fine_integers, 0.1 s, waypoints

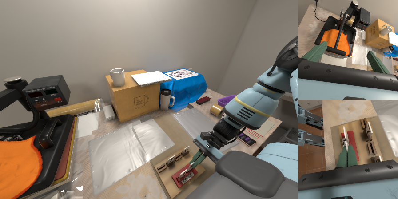R 280 -316 85, -1 70 -71, 100 0 -1, 3. L 367 398 580, 75 -17 -64, -2 -97 24, 110. Base. Head -29 34. Camera 190 -43 573, 73 -40 -56, -48 -88 0
28006,-31640,8479,-17617,-17569,-7080,306,36740,39836,57998,26563,1112,11964,11000,0,0,0,-4984,5911

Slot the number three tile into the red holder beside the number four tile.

27949,-31573,7834,-18002,-17935,-6649,6,36782,39843,57938,26554,1121,11975,11000,24,38,2,-4889,5919
